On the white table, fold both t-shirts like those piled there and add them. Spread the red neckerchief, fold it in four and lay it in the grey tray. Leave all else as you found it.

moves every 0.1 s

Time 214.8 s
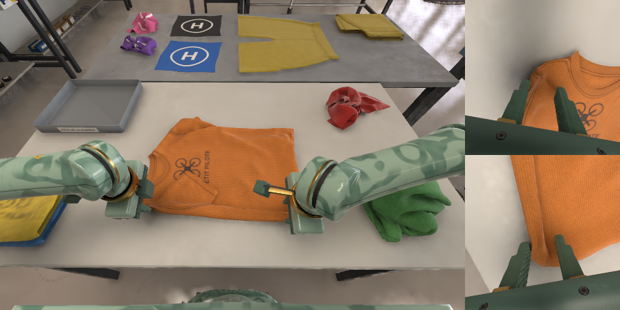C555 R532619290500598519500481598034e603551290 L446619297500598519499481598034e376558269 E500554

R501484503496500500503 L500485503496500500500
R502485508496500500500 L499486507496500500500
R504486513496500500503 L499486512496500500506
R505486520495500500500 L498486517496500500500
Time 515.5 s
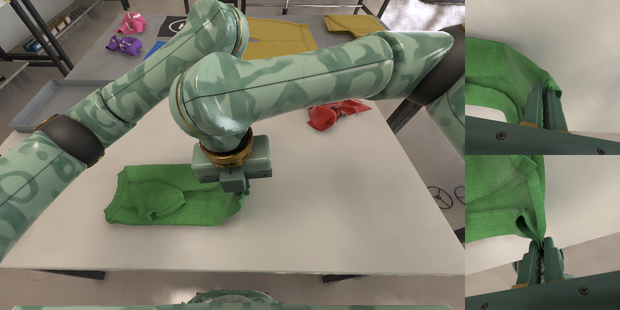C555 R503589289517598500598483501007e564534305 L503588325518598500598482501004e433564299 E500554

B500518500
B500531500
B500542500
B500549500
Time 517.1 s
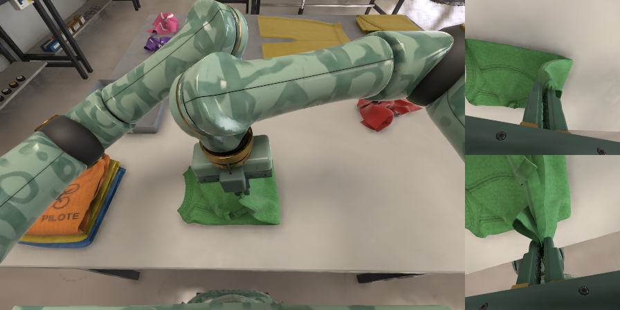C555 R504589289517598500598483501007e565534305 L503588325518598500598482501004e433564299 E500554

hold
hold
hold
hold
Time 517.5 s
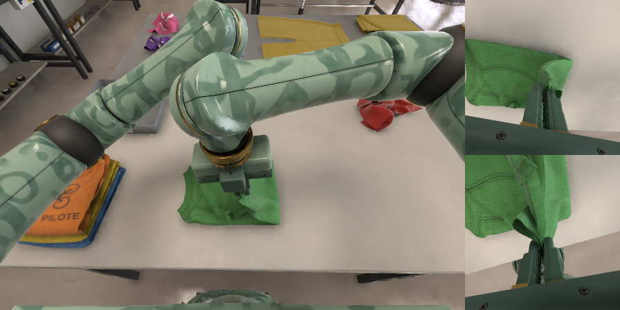C555 R504589289517598500598483501007e565534305 L503588325518598500598482501004e432564299 E500554

R494502499500500499500 L494502499500500498500
R489505499500500498500 L489505499500500497500
R485507499500500497500 L485507499500500495500
R484508499501500497500 L484508499500500495500
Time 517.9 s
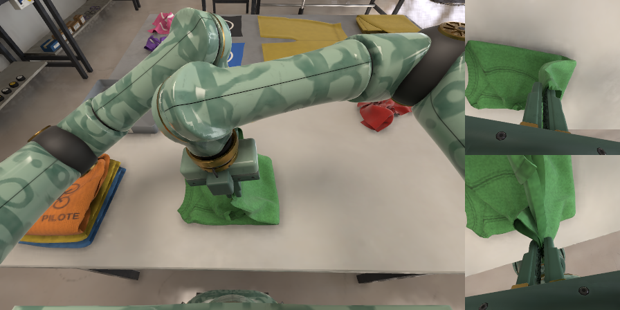C555 R499591289521598499598479501007e559534305 L498590325523597500597477501004e428568297 E500554

R484509499501500497500 L484510499500500495500
R484510499500500496500 L484510499500500495500
R484511499500500496500e477508498 L484511499501500495500
R484512499500500496500 L484513499501500495500
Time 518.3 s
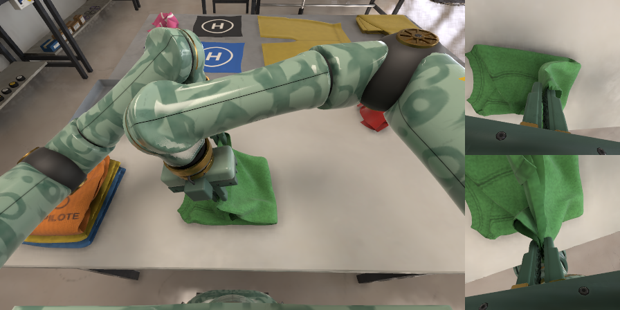C555 R492596289526596500596474501006e549536304 L492595325530595500595470501004e421575292 E500554

R485514499501500497500 L484514499500500494500
R485514500501500497500 L484515499500500494500e489523480
R485516499500500497500 L485517499500500494500
R485517499500500497500 L486518499500500494500
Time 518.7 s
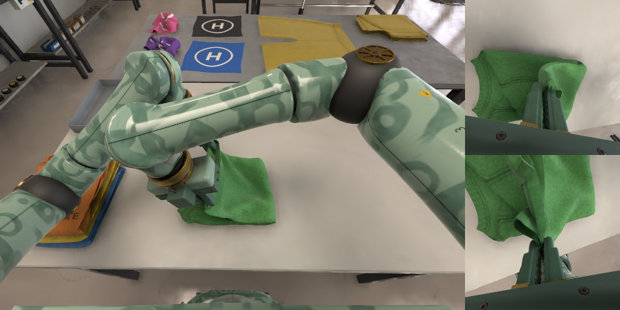C555 R486602289531595500595469501006e540539303 L485602324538592500592462501004e416584284 E500554

R486518500500500498500 L486518499500500494500
R487518500500500498495e483516493 L487518499500499494500
R488518499500500497500e483517492 L488518499501499495500
R489518499501500497500 L489518499501500495500
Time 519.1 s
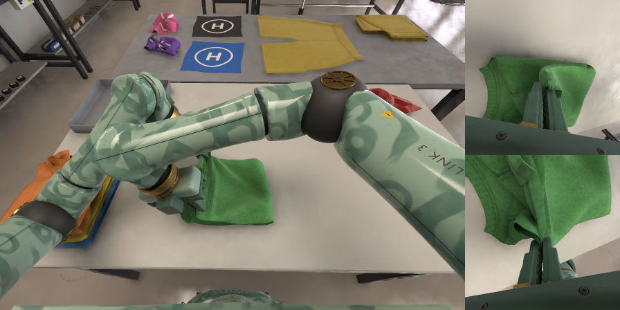C555 R481609289535594499594465501004e532546300 L480609324545589501589455501004e413592275 E500554

R490518500501500498500 L490518499500500495500
R491517500500499498500 L490518499500500495500
R492516500500499498500 L491517499500500495500
R493516499501500498500 L492515499500500495500e503513484
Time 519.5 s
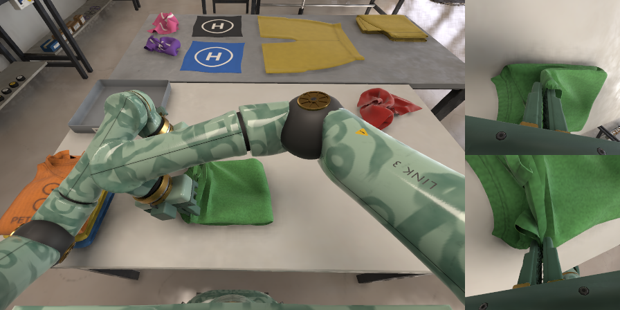C555 R477618289539592500592461501004e526551296 L475617324552585500585448501004e412598268 E500554

R494515499501500498500 L494514499500500495500e504511486
R495513500 L495513499500500496500
R496508500500500499500 L497508500
hold
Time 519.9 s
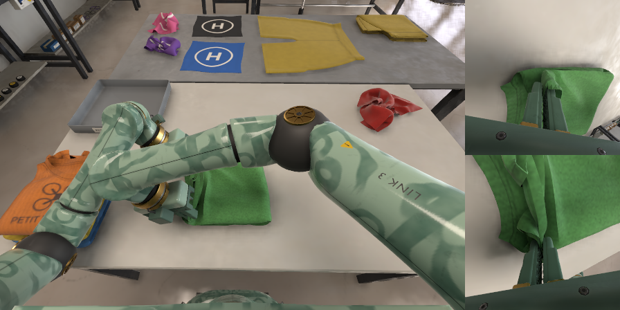C555 R475622289541591500591459501004e523555293 L474622324556583500583444501004e413601263 E500554

hold
hold
hold
hold
R500499499500500500510 L499500499500500500510
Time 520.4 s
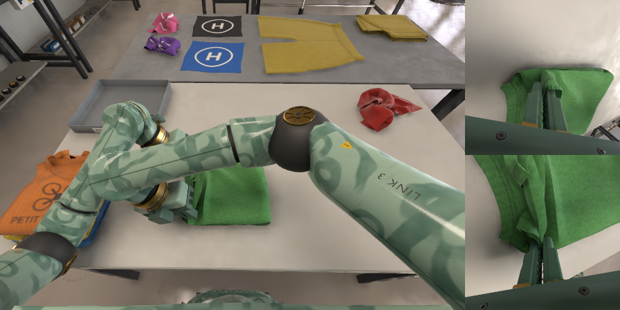C555 R475622289541591500591459501004e522555293 L474622324556583500583444501004e413601263 E500554

R500499500500500500507 L499500499500500500507
R499500500 L499499499
R499500500500500500505 L499499500501500501505
R499500499 L498500500
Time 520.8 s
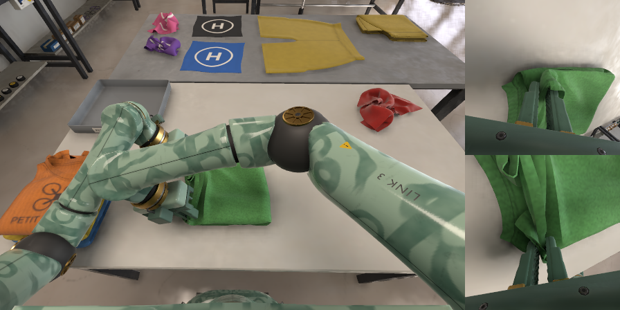C555 R474622289541591500591459501017e522555293 L473622324555583501583445500018e413601263 E500554

R499499499500500500506 L499500499500500501504
L499499499
R499499500 L499499500
R499500500
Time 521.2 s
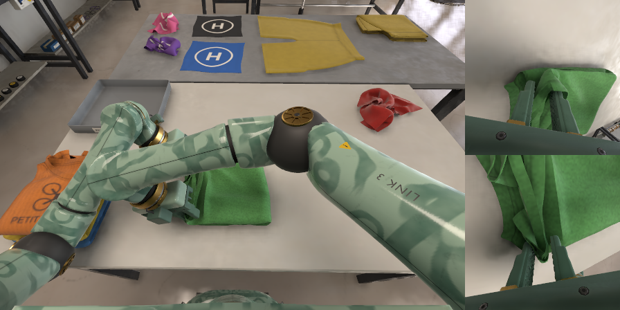C555 R474622289541591500591459501023e522555293 L473622324554584501584446500022e412601263 E500554

hold
hold
hold
R494498499500500502500e500511497 L494498499500500503500
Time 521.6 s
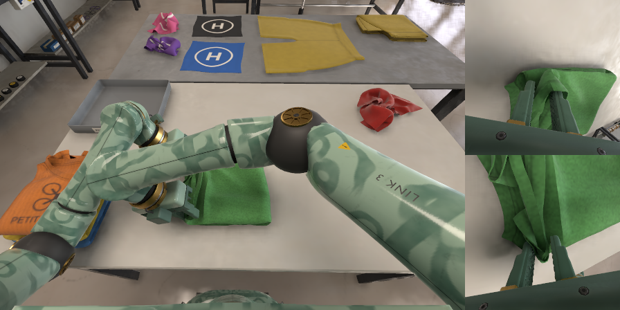C555 R474622289541591500591459501023e522555293 L473622324554584500584446501022e412601263 E500554

R488497499500500504500e499518494 L487497499500500506503
R488496499500500505500e499512496 L486495499500500509503
R490494500501500505506e501504499 L490492500500499511504
R494490500501500506500 L494487500500500512500
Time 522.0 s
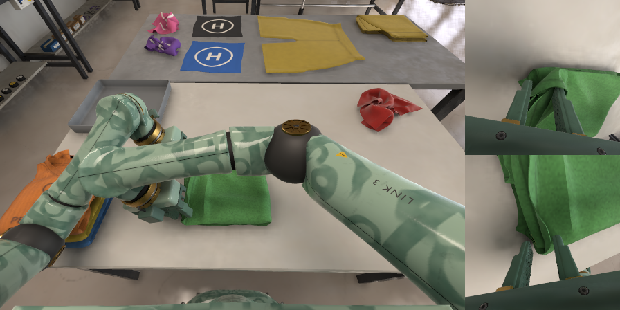C555 R469620289534594501594466501029e522559291 L467619324542591501591458501029e409597266 E500554

R497486500500500508505 L496484499500500513507
R499484500500500509500 L497484499499500513500
R499485500500500509513 L498485499499500513513
R501488501500500509500 L502489498500500513500
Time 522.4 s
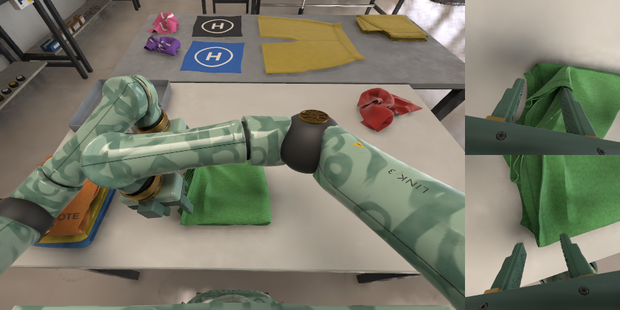C555 R468614289522598501598478501047e527558295 L466613323525597501597475501049e406588275 E500554

R504491501500500510511 L506492498500500512509
R508494501499500510500 L509495498500500511500
R510496501499500509500 L510496499500500510500
R507498501 L507498499
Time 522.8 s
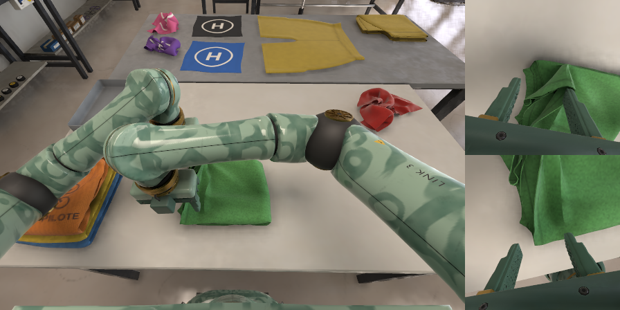C555 R471612290508600500600492501058e537561298 L470611323509600501600491501058e408581283 E500554

hold
L499499499499500500500
hold
hold
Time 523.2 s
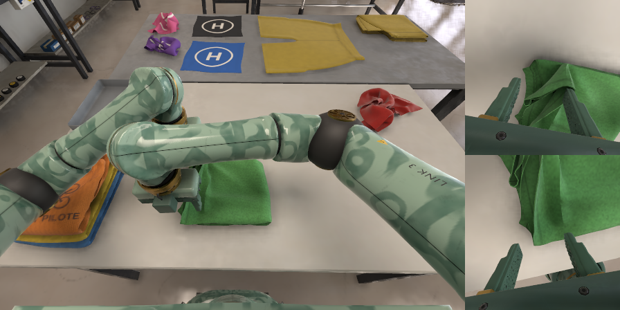C555 R471612290508600500600492501058e538561298 L470611323509600500600491501058e409580284 E500554

L501500499
hold
hold
L501500499
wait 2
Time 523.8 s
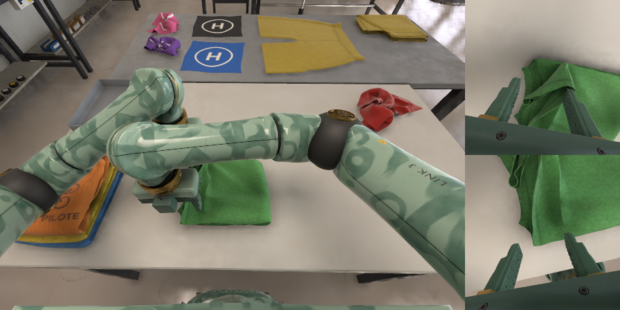C555 R471612290508600500600492501058e538561298 L470611323509600500600491501058e409580284 E500554

hold
L501493499e501498502
L503487500
L505488501501501500500
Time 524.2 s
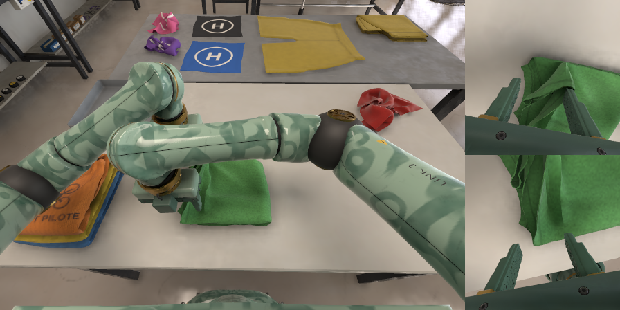C555 R471612290508600500600492501058e538561298 L471609323509600500600491501058e409579285 E500554

L508494501
L514498501
L519500501
L518504501
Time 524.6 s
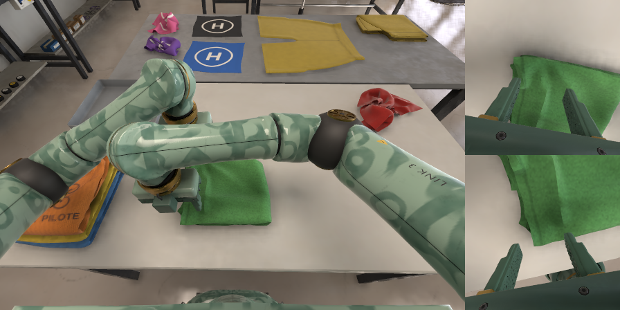C555 R471612290508600500600492501058e538561298 L477608323509600501600491500058e413578288 E500554

L514507501
L509513501500500500500
L506518500
L503520500e509518489
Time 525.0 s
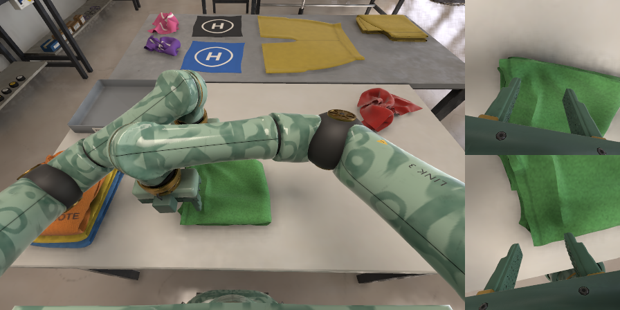C555 R471612290508600500600492501058e538561298 L481614324509600500600491500058e418581287 E500554

L500519499
L493517499
L487514499
L484508500
